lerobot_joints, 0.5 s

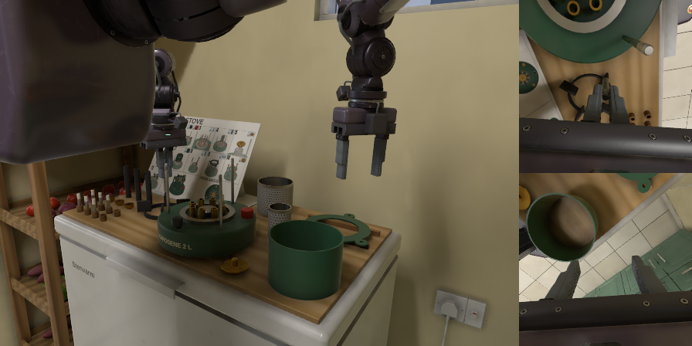R joints 126 59 -133 107 -75 14 86, 456 -325 242, 0 0 -100, 74 -68 0, 69. L joints 101 40 -116 99 -70 5 36, 486 193 162, 0 1 -100, -92 39 0, 9. Torso joints 854. Base. Camera -220 -451 407, 86 44 -25, 46 -89 2
{"right_j1.pos": 126.4, "right_j2.pos": 58.9, "right_j3.pos": -132.5, "right_j4.pos": 107.4, "right_j5.pos": -74.6, "right_j6.pos": 14.0, "right_j7.pos": 86.1, "right_grip.pos": 63, "left_j1.pos": 100.7, "left_j2.pos": 39.5, "left_j3.pos": -115.6, "left_j4.pos": 99.0, "left_j5.pos": -70.3, "left_j6.pos": 4.8, "left_j7.pos": 35.5, "left_grip.pos": 8, "t1.pos": 854.2, "forward.pos": 0.0, "left.pos": 0.0, "turn_left.pos": 0.0}

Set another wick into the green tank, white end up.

{"right_j1.pos": 126.4, "right_j2.pos": 59.0, "right_j3.pos": -132.6, "right_j4.pos": 107.4, "right_j5.pos": -74.5, "right_j6.pos": 14.0, "right_j7.pos": 86.1, "right_grip.pos": 63, "left_j1.pos": 100.6, "left_j2.pos": 20.3, "left_j3.pos": -112.4, "left_j4.pos": 89.3, "left_j5.pos": -71.1, "left_j6.pos": 10.1, "left_j7.pos": 28.7, "left_grip.pos": 6, "t1.pos": 855.3, "forward.pos": -0.1, "left.pos": 0.1, "turn_left.pos": 0.0}
